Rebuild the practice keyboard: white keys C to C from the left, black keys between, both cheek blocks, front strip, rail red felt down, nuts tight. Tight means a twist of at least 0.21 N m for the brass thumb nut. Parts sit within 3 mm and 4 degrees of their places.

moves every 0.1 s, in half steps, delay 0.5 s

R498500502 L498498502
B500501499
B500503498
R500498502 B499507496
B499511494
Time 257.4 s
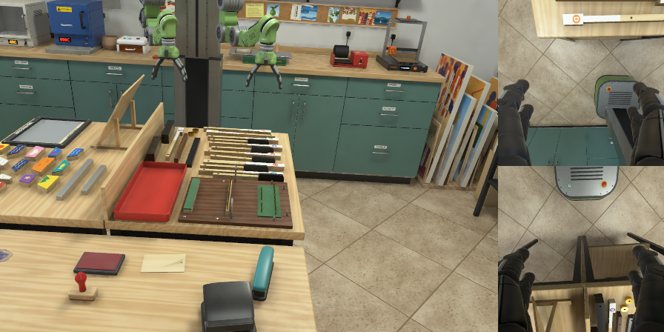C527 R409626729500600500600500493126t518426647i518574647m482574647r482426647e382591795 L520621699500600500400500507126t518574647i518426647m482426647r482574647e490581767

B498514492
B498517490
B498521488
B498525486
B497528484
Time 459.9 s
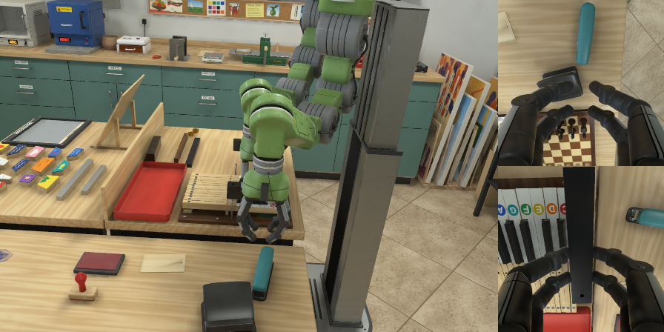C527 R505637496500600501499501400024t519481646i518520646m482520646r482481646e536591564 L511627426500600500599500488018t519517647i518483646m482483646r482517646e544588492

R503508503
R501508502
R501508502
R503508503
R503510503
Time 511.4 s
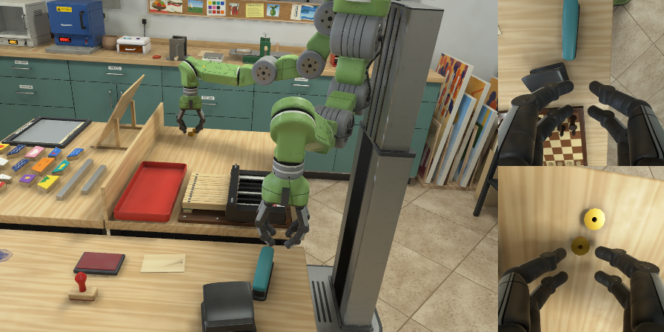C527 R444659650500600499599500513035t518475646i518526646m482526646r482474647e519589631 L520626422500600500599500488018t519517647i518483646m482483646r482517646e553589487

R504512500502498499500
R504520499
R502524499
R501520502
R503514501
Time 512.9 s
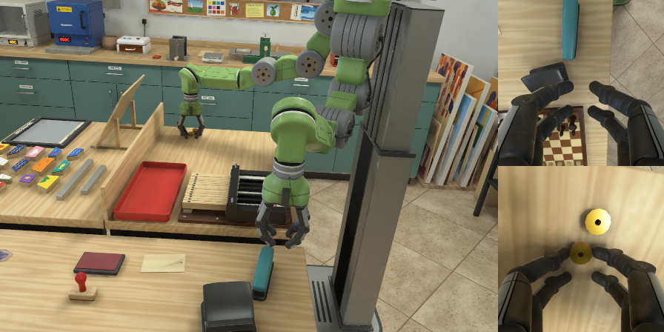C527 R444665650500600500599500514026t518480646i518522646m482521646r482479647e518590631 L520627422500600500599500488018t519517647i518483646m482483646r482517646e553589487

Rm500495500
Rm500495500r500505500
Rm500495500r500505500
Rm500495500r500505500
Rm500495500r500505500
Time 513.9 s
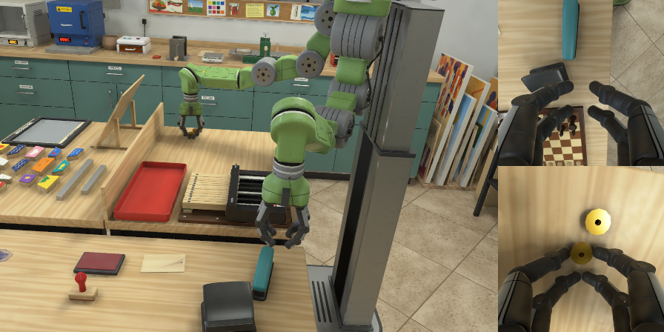C527 R444665650500600500599500514027t518480647i518522646m482508647r482493647e518590631 L520627422500600500599500488018t519517647i518483646m482483646r482517646e553589487

Rt500516493i500476490m500476486r500524486
Ri500478491m500477487r500523487
Ri500478491m500477487r500523487
hold
hold
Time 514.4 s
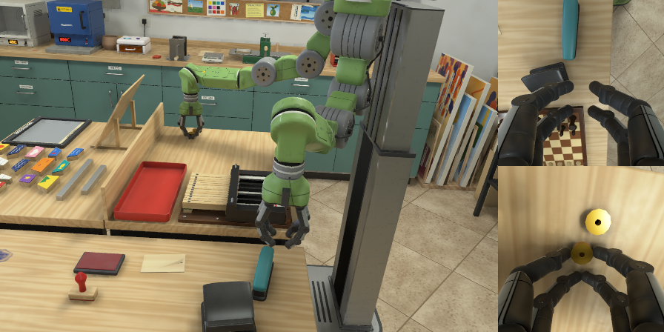C527 R444665650500600500599500514024t518482647i518521647m482506647r482494647e518590631 L520627422500600500599500488018t519517647i518483646m482483646r482517646e553589487

R508482486500494500500
R513464467500484500500
R522438438500468500500
R532418411499452498500
R540410391499440498500
R544418379499436498500
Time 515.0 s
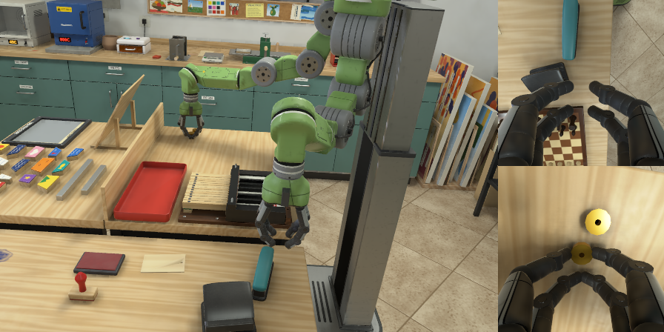C527 R444665650500600500599500514021t518483646i518520646m482505646r482495646e518590631 L520627422500600500599500488018t519517647i518483646m482483646r482517646e553589487

R544444374499434498500
R544468374499432498500
R545488376499432496500
R545496376497432497500
R544500374497432499500
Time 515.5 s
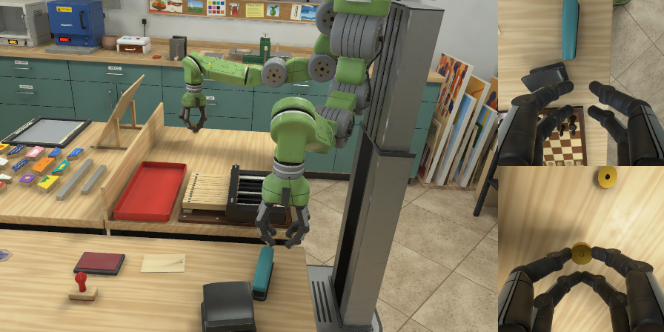C527 R450649631499600501589500546021t518483646i518519646m482505646r482495646e528588622 L520626422500600500599500488018t519517647i518483646m482483646r482517646e553589487

R544498374497432499500
R547500375499434498500
R545498376498434501500
R544498374498432501500
R545498376497432499500
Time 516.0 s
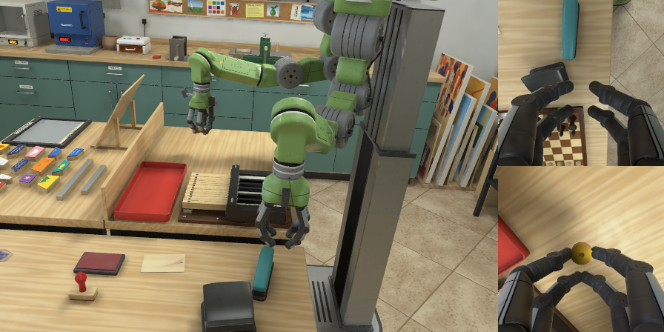C527 R462641598500600501546499589021t518483646i518519646m482505646r482495646e537586611 L520627422500600500599500488018t519517647i518483646m482483646r482517646e553589487

R545500376497434499500
R544500374497434499500
R544498374498432501500
R547496375498432501500
R545498376497434499500
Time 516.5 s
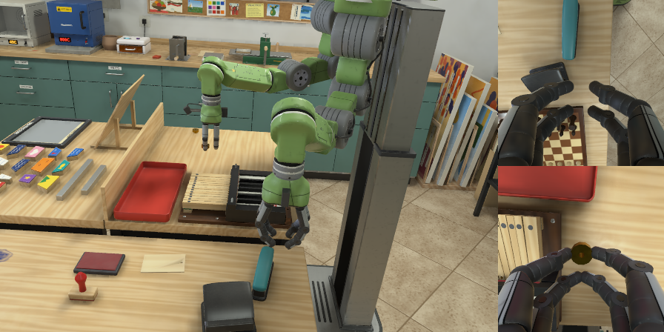C527 R473641564499600501487499599021t518483646i518519646m482505646r482495646e541585601 L520627422500600500599500488018t519517647i518483646m482483646r482517646e553589488

R544498379497434499500
R540500386496438501500
R536504398496446501500
R528512427496460500500e495490448
R520516456497476499500e498506467 Le499500496
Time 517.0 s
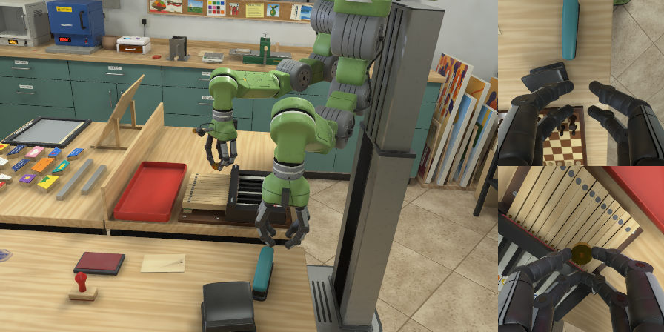C527 R484641531500600501432499573021t518483646i518519646m482505646r482495646e539581585 L520627422500600500599500488018t519517647i518483646m482483646r482517646e553589488

R510512481498488501500e498512484 Le499498496
R502500495
hold
hold
R499500503498478501500
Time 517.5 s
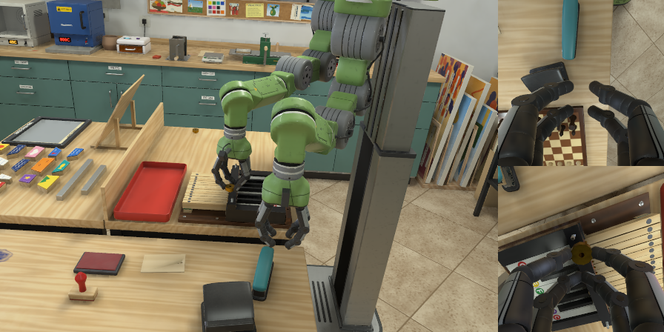C527 R493642504500600501406500533021t518483646i518519646m482505646r482495646e536575567 L520627422500600500599500488018t519517647i518483646m482483646r482517646e553589488

R495502504498456501500
R495502504498446501500
R495502504500450500500
R497500503500468500500
hold
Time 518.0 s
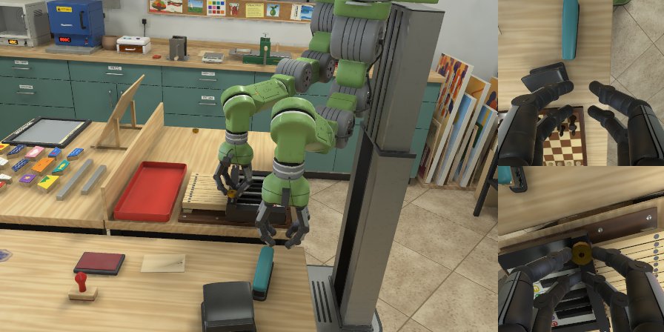C527 R494644500500600500403500525021t518483646i518519646m482505646r482495646e536576565 L520627422500600500599500488018t519517647i518483646m482483646r482517646e553588488

hold
R503498503
hold
R503500503
hold
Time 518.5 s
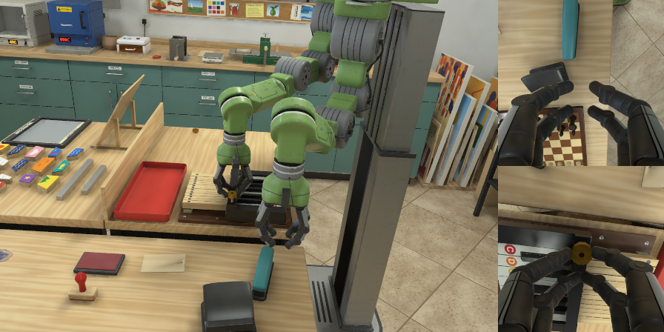C527 R492645500500600500401500486021t518483646i518519646m482505646r482495646e535575565 L520627422500600500599500488018t519517647i518483646m482483646r482517646e553588488

R503502503
R503504503
R503508501
R503508501
R503506501500498500500
R501504504
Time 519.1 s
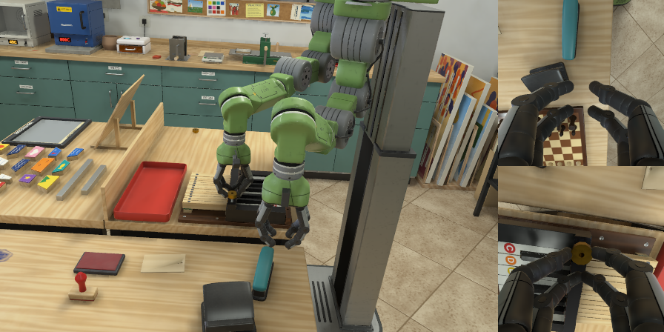C527 R493645500500600500401500485021t518483646i518519646m482505646r482495646e536575565 L520627422500600500599500488018t519517647i518483646m482483646r482517646e553588488

R501502504
hold
hold
R507500502501548502500t500507498i500488496m500488495r500512495
R513498501501594502500t500499500i500499500m500499500r500501500
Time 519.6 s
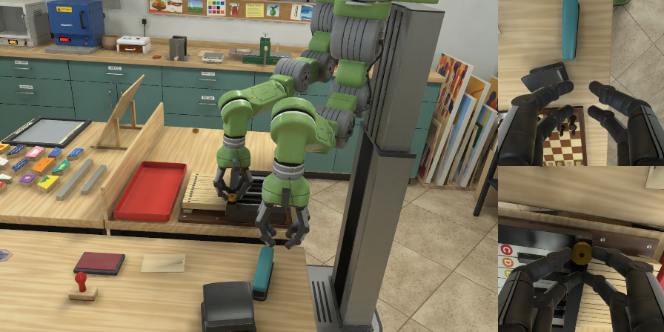C527 R493647500500600500401500485021t518483646i518519646m482505646r482495646e535576565 L520627422500600500599500488018t519517647i518483646m482483646r482517646e553588488

R517498500500612500500i500501500m500501500r500499500
R516498496500614500500
R514498492500614500500
R513498489500612500500
R510498488500612500500
R506498487500614500500
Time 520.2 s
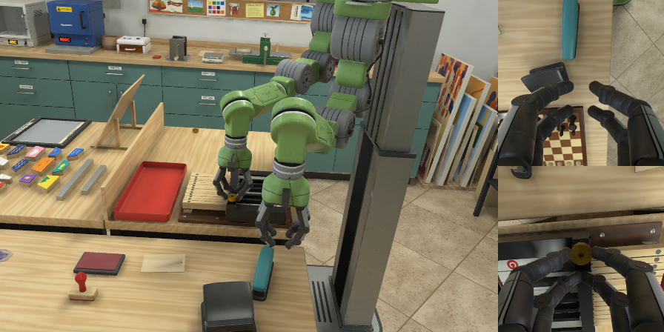C527 R494647500499600500402499518022t518482646i518519646m482506647r482494647e536578565 L520627422500600500599500488018t519517647i518483646m482483646r482517646e553588488

R503498486498614501500t500503499
R499498485499614503500
R495498487500614500500t500504499
R493498488500614500500
R490498491500614500500t501504499
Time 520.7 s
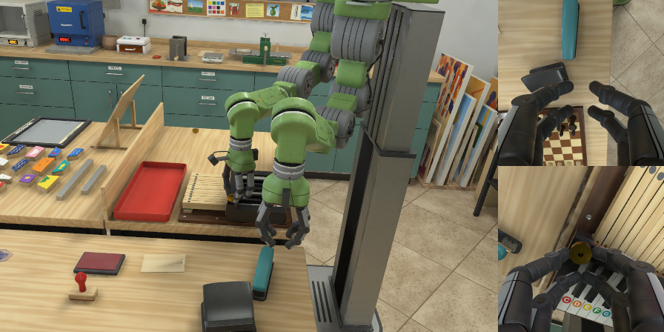C527 R497647498500600500465500594025t518480646i518521646m482507647r482493647e538582564 L520627422500600500599500488018t519517647i518483646m482483646r482517646e553588488

R489498493498614501500
R486498497498614501500i500498500
R485498501500614500500t500504499
R486498503500614500500t500504498
R488498507500612500500i500497499
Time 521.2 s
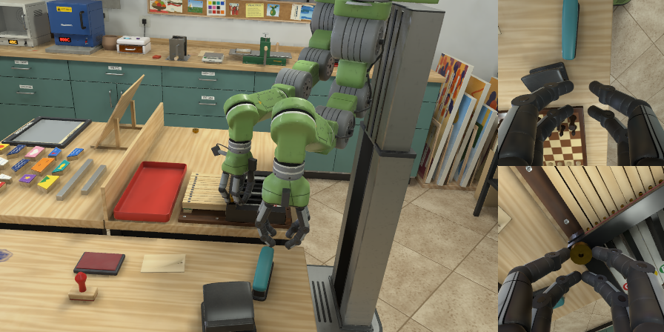C527 R496647493500600500564500577025t517481646i518521646m482507647r482493647e536583560 L520627422500600500599500488018t519517647i518483646m482483646r482517646e553588488

R489498511500612500500
R490498512500614500500i500496499
R492498514501614502500
R494496517501614502500t500505499
R496498519498614501500
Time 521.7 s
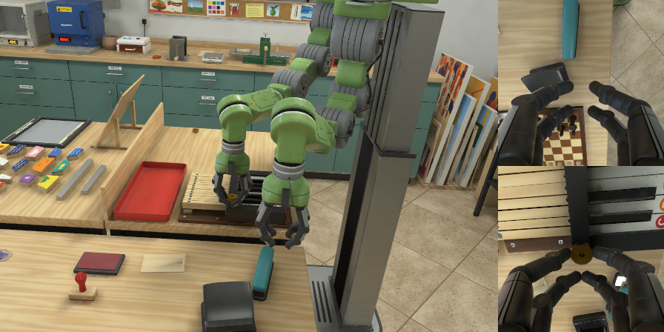C527 R492647492500600500600500494025t518481646i518522646m482507647r482493647e533582558 L520627422500600500599500488018t519517647i518483646m482483646r482517646e553588488

R501498519498612501500
R505496518500612500500i500496499
R507498519500614500500
R510498515500614500500
R512498515500608500500t500503498i500498499m500501500r500499500
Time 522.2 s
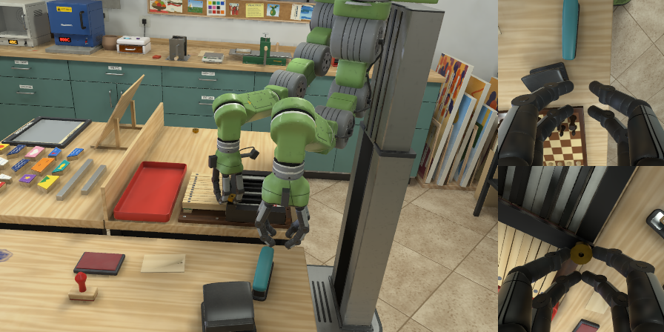C527 R489647495500600501535501406024t518481646i518521646m482507647r482493647e532585559 L520627422500600500599500488018t519517647i518483646m482483646r482517646e553588488

R510498509500574500500t501496499i500506499m500511500r500489500
Rt501492499i500509499m500518500r500482500
R497498499500468500500t501490500i500511500
R491498493500414500500i500506501
R491498488500390500500t500498501i500501501
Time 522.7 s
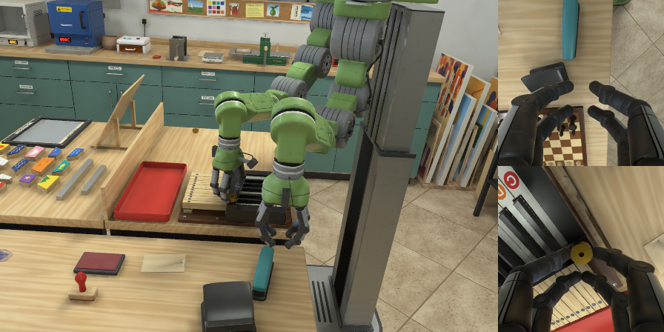C527 R489647499500600500445500416024t518481646i518521646m482507647r482493647e533591563 L520627422500600500599500488018t519517647i518483646m482483646r482517646e553588488

R495498487500386500500t500502501i500497501
R499498485500384500500t500504501i500495501
R503496484500384500500i500496500
R506498487500384500500i500497500
R510498486498384501500
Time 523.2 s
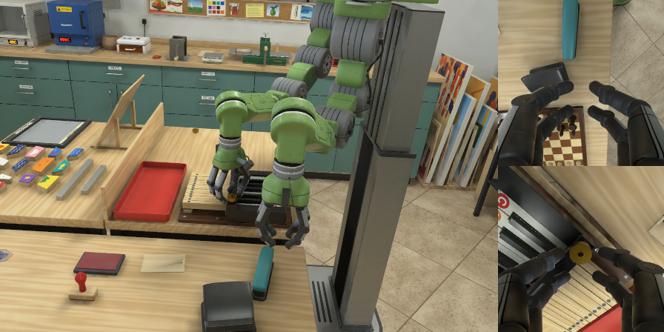C527 R490647499500600500427500432041t519473645i518530646m482523647r482477647e533590563 L520627422500600500599500488018t519517647i518483646m482483646r482517646e553588488

R513498489498386501500
R514496491500386500500
R518498495500386500500
R518498497500384500500
R520500501500384500500
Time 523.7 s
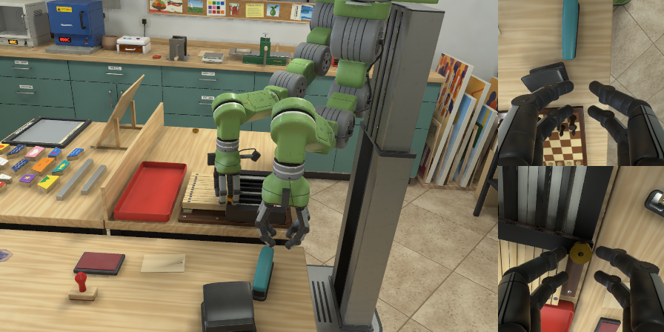C527 R489647495500600501534501406036t519475647i518526647m482525647r482475647e532584559 L520627422500600500599500488018t519517647i518483646m482483646r482517646e553588488

R520496503500384500500
R521498509500386500500
R517498511500386500500
R514500514500384500500
R513498517500384500500
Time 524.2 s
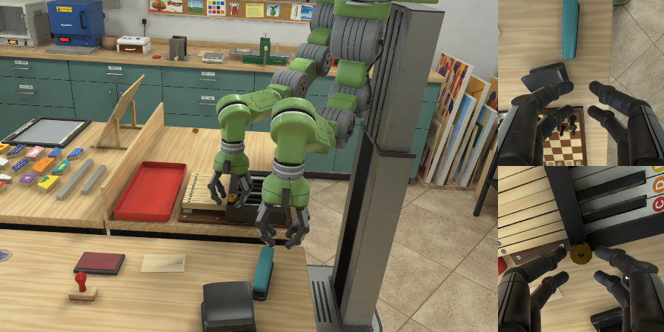C527 R492647492500600500599500484035t519475647i518526647m482525647r482475647e533583558 L520627422500600500599500488018t519517647i518483646m482483646r482517646e553588488

R510498520500384500500
R505498519500386500500
R501500521500384500500
R496498519500384500500
R494498517500384500500e497484508
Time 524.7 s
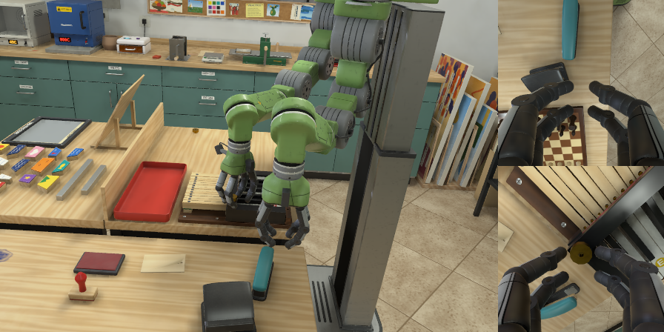C527 R496647493500600500562500579035t519475647i518526647m482525647r482475647e536584560 L520627422500600500599500488018t519517647i518483646m482483646r482517646e553588488

R491498516500386500500e496480506 Le499500498
R488500513500384500500
R487500511500384500500t500503500i500497500m500497500r500503500
R486498508500386500500t500505500i500495500m500494500r500506500
R486498503500394500500t500505500i500495500
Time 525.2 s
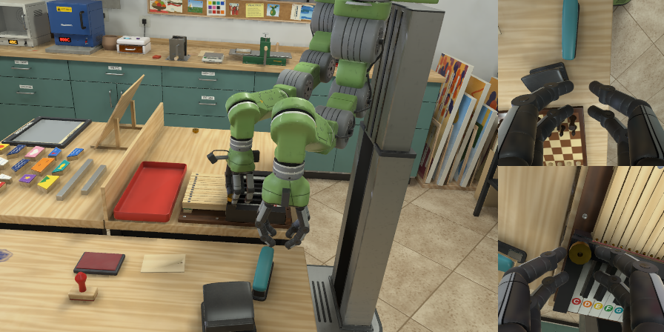C527 R497647498500600500461500592035t519475647i518526647m482525647r482475647e538584564 L520627422500600500599500488018t519517647i518483646m482483646r482517646e553588488

R492498501500432500500t500505500i500495500m500494500r500506500
R499496503500474500500t500505500i500495500m500495500r500505500
Rt500504498i500495498m500495498r500505498
Rt499513495i500482493m500483493r500517493
Rt499520490i500471486m500474486r500526486
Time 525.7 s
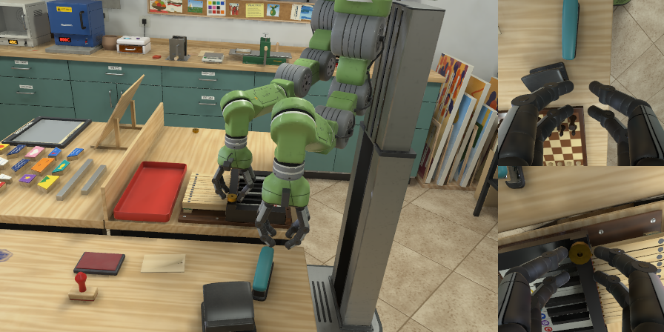C527 R493647501500600500401500511030t519477647i518524647m482523647r482477647e536580565 L520627422500600500599500488018t519517647i518483646m482483646r482517646e553588488

Rm500477488r500523488
R505496502501526502500t500520492i500472487m500485493r500515493
R511496502499570503500t500519492i500473488m500487494r500513494
R517496500498602501500i500474489m500487495
R518498497498614501500t500518493i500476490m500489495r500512495
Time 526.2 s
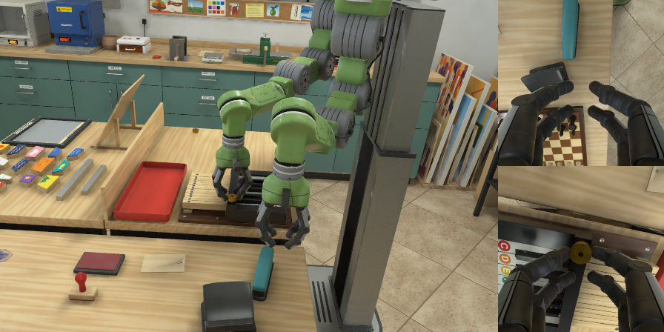C527 R492647501500600500402500480022t519481646i518519646m482513645r482487645e535578565 L520627422500600500599500488018t519517647i518483646m482483646r482517646e553588488

R517498494500616500500t500516494i500477491m500490496r500510496
R514498492500614500500t500515494i500479491m500492496r500508496
R513498489500614500500t501514495i500481493m500494497r500507497
R510498486498614501500t501513496i499484494m500495498r500505498
R505498485498616501500t501512496i499485494m500496498r500504498
